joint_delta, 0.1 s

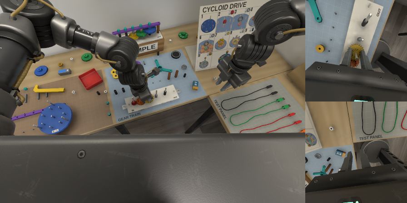R joints 107 43 -126 126 -63 -3 -125, 419 -300 121, 0 0 -100, -92 -40 0, 24. L joints 85 10 -112 114 -57 -21 120, 410 17 43, 10 -24 -97, -93 -36 0, 26. Torso joints 776. Base. Camera 110 -1 630, 42 0 -91, -1 -100 0

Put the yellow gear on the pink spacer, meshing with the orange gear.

L499500499499501499499514 B500500500
